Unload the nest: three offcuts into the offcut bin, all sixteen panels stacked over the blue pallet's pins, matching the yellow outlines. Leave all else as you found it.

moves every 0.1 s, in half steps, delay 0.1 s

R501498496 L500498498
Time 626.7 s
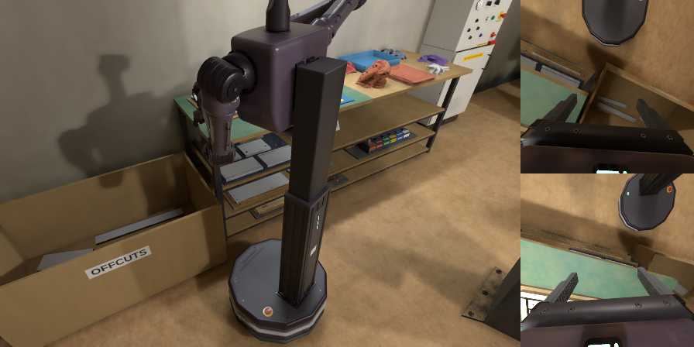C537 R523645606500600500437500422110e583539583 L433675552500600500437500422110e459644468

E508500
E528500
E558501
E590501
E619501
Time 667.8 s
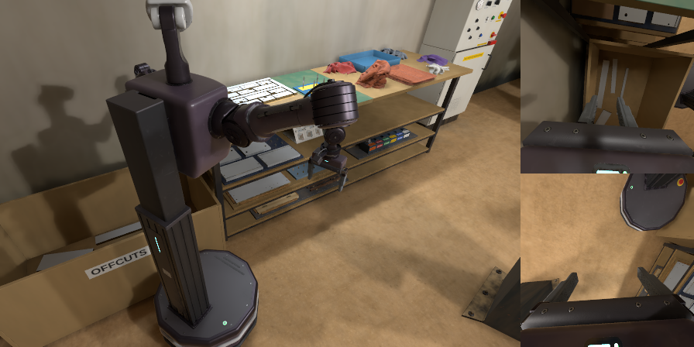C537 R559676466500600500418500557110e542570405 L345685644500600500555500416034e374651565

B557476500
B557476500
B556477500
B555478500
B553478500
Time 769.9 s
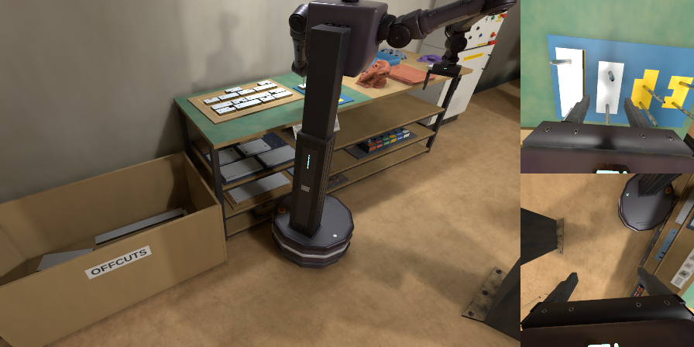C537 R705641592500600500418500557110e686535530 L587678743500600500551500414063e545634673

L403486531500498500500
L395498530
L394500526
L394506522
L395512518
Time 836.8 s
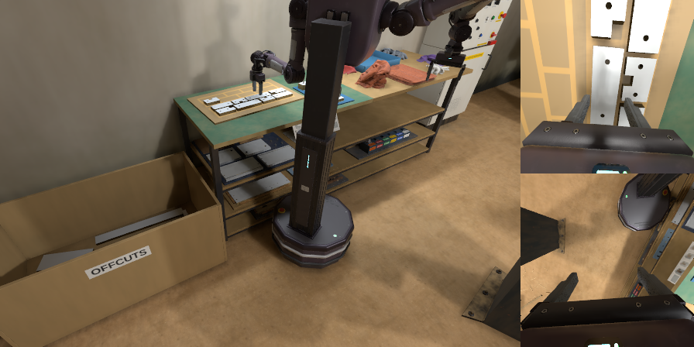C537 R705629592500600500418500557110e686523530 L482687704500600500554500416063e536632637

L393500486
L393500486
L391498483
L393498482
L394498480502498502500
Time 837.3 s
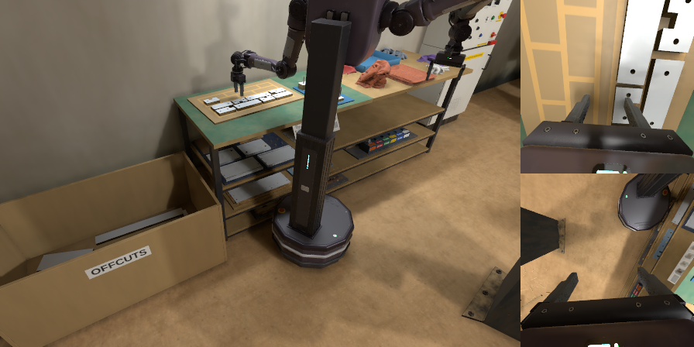C537 R705629593500600500418500557110e686523530 L453687700501600500554499416063e524629650

L394498478
L396496478
L398496476
L414496478
L436496483
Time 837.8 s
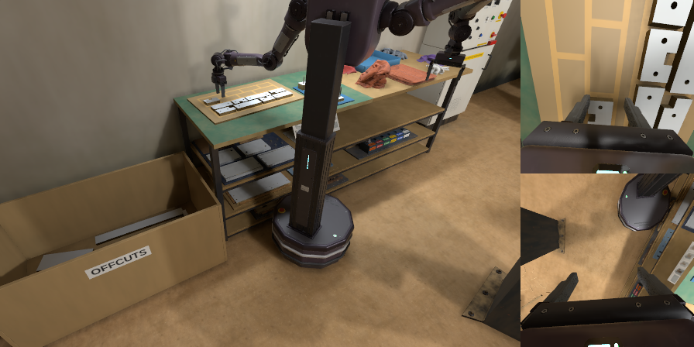C537 R705629593500600500418500557110e686523530 L426687695500600500555500416063e506620659

L459500488
L479504493
L493506495
L499504496
hold
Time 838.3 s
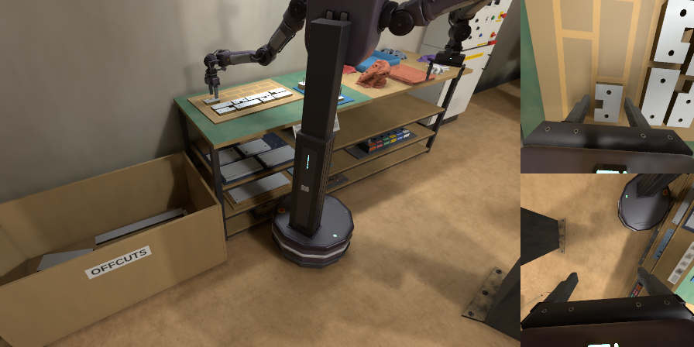C537 R705629593500600500418500557110e686523530 L420688694500600500555500416063e501616660

hold
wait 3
L503498496
hold
hold
hold
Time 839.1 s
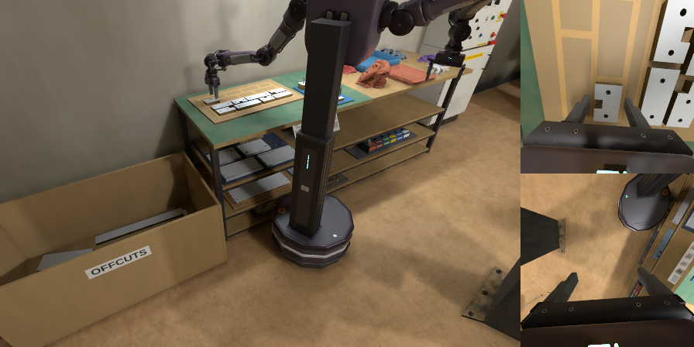C537 R705629593500600500418500557110e686523530 L420688693500600500555500417063e501616660

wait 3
L502506498
L503514496500498500500
L501520496
L498522498500500500500
L500524498
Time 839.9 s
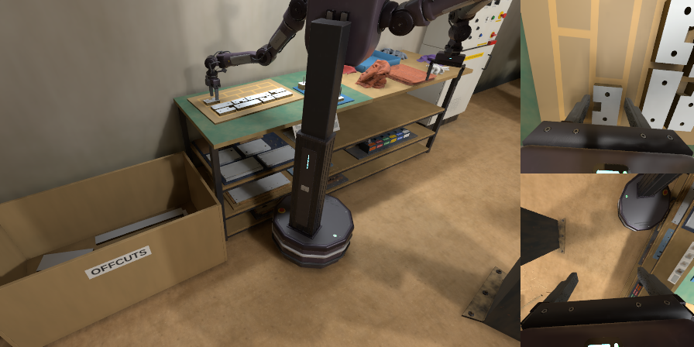C537 R705629593500600500418500557110e686523530 L421692693500600500556500417063e500616661

L500520498500500500460
L500514498500500500460
L500506498500500500460
hold
L498500498500500500460
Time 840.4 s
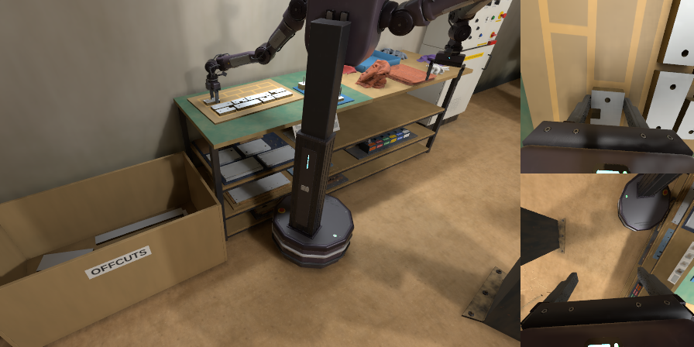C537 R705629593500600500418500557110e686523530 L421696693500600500556500417054e499615661

L498500498500500500490
L500500498500500500490
L500500498500500500490
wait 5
L500484498
L502466498
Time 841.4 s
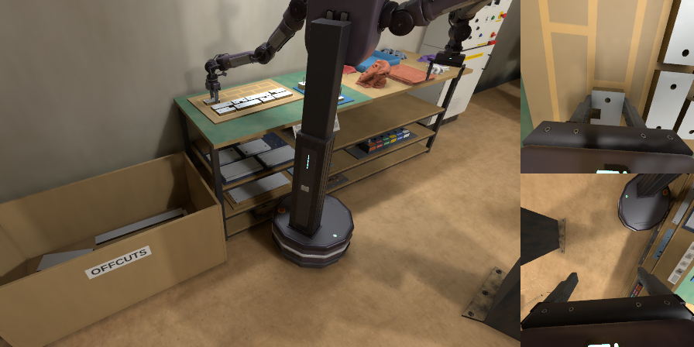C537 R705629593500600500418500557110e686523530 L421696693500600500556499417054e499615661

L518452502
L542452506
L571470512
L595488517500502500500
L607498518
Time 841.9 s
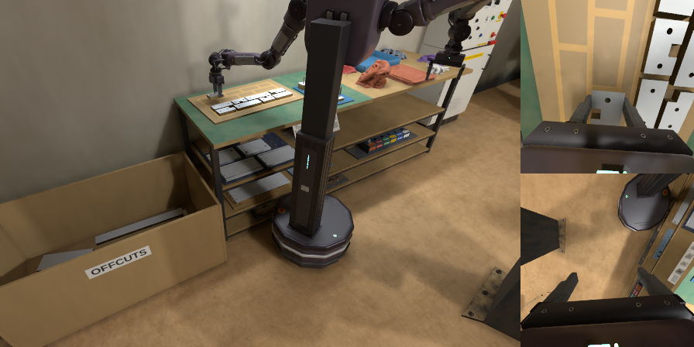C537 R705629593500600500418500557110e686523530 L432686696500600500555500417054e513624655

L607500516
L605502512500502498500
L604500510
L604500508
L606500508
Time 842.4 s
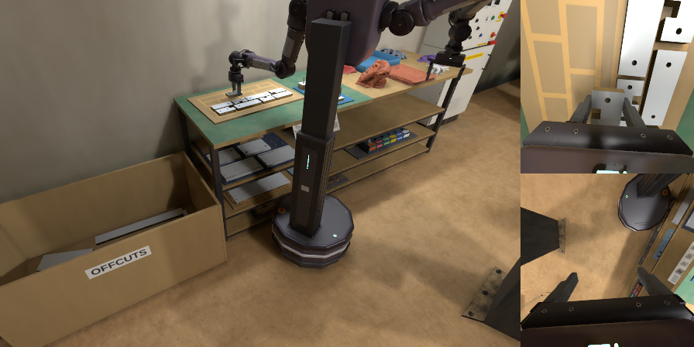C537 R705629593500600500418500557110e686523530 L461686700500600500554500416054e529631643

L606500508
L606500508
L604500508500502498500
L604500506
L602500506
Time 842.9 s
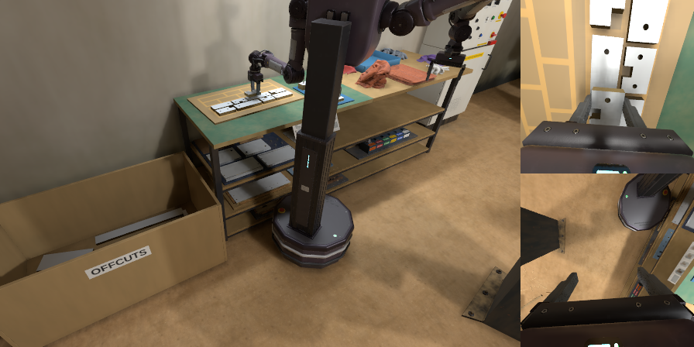C537 R705629592500600500418500557110e686523530 L491686702500600500554500416054e537632630

L602500504500500500500
L604500504
L604502504
L604500504500502498500
L604498506
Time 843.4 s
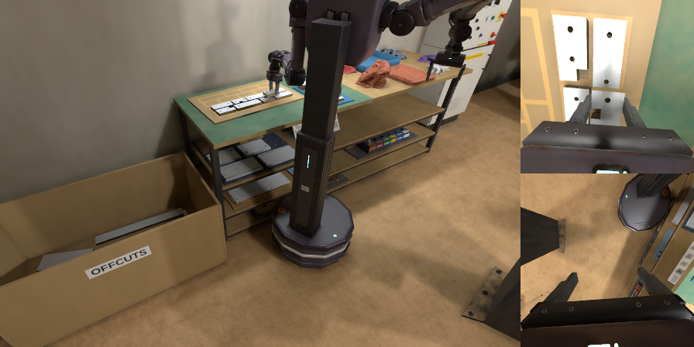C537 R705629592500600500418500557110e686523530 L520686703500600500553500415054e535631621

L602494506
L602486504
L602476504
L600470503
L599468501
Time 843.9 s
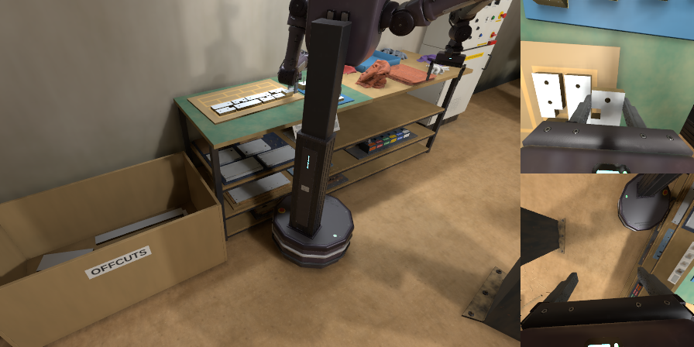C537 R705629592500600500418500557110e686523530 L549683704500600500553500415054e524630627

L599468501500502498500
L600470503
L602472504
L602476504
L602478504
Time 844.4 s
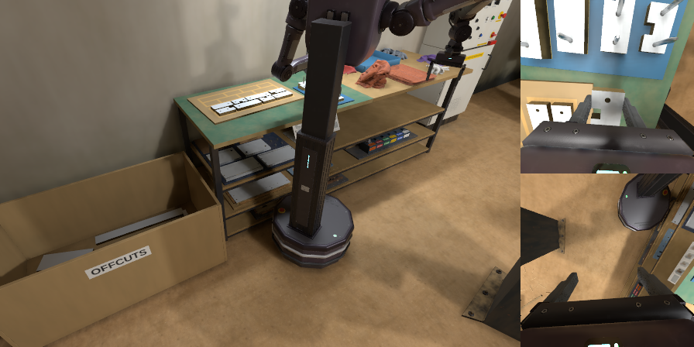C537 R705629592500600500418500557110e686523530 L577675704500600500552500415054e523630644

L603482502
L605486502500502500500
L605490502
L601492501
L585496499
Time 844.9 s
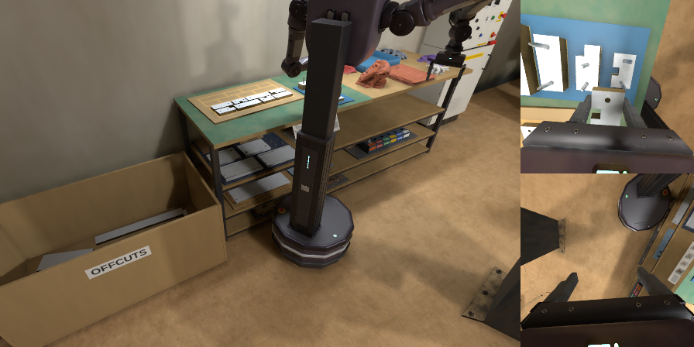C537 R705629592500600500418500557110e686523530 L606672705499600500552500414054e541630657

L565500499
L536506499
L512510500
L500510500
L498506500
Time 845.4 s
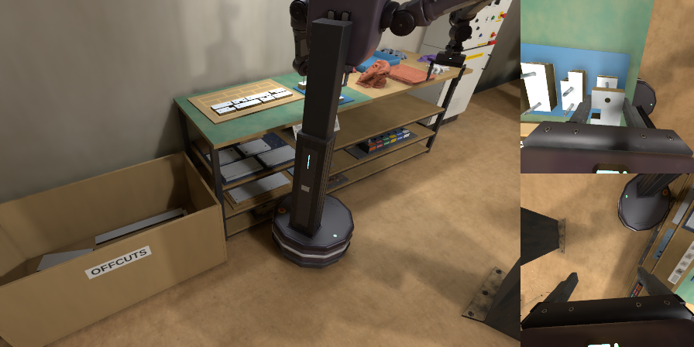C537 R705629592500600500418500557110e686523530 L619674705499600500552500414054e550629657

hold
hold
hold
hold
hold
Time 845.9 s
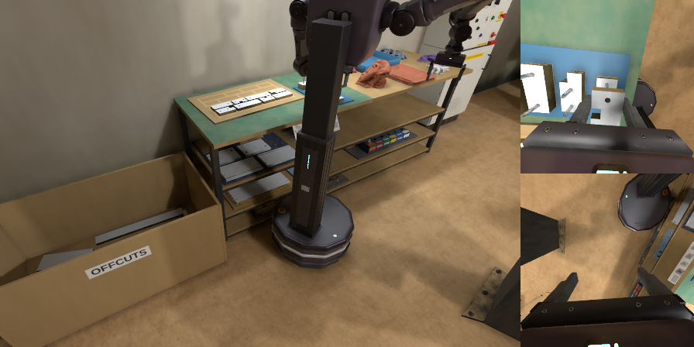C537 R705629592500600500418500557110e686523530 L619674705500600500552500414054e550629657

hold
L494500499
L492500501
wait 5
L498498500
hold
hold
L498500498
L498504498500502498500
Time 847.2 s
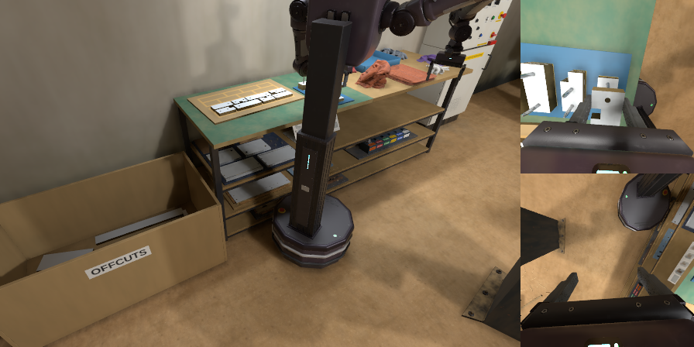C537 R705629592500600500418500557110e686523530 L618674705500600500552500414054e550629657

L496512497
L496518499
L496520499
L498524500
L496536499
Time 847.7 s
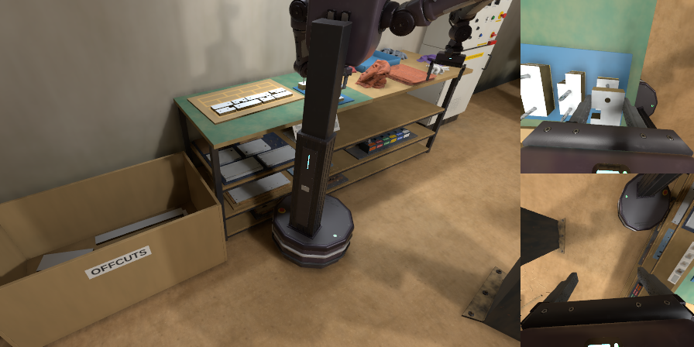C537 R705629592500600500418500557110e686523530 L619679705501600500551500414054e552630653

L496544499
L496548499
L496546499
L496534499
L496518497500500500510
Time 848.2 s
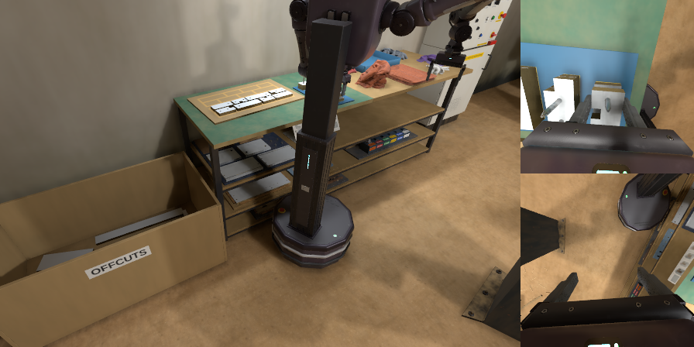C537 R705629592500600500418500557110e686523530 L619691705501600500551500414054e558630645

L496506497500500500509
L496502499
hold
L496498499
hold
